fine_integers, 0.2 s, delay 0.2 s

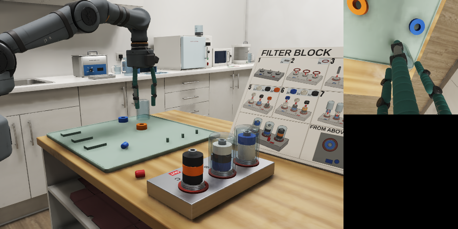R 659 197 71, 1 0 -100, -84 54 0, 66. Base. Camera 40 -687 267, 64 74 -22, 75 -66 -2
65949,19697,7113,-15007,27515,-11,6649,0,0,0

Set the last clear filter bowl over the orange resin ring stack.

65951,19674,7106,-14994,27500,-43,4445,0,4,0
